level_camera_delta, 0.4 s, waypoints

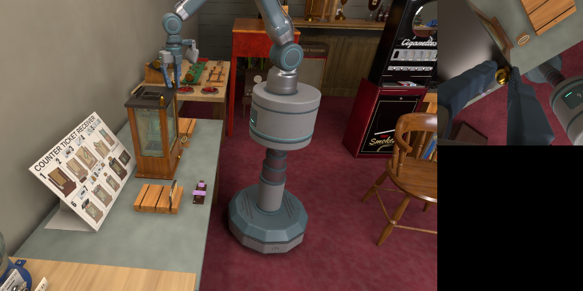R -182 381 1138, 1 100 0, 82 -1 57, 24. Base. Camera 743, 1 52 85, 100 -2 0

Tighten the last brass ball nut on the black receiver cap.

R502500495500550501476 B500500500
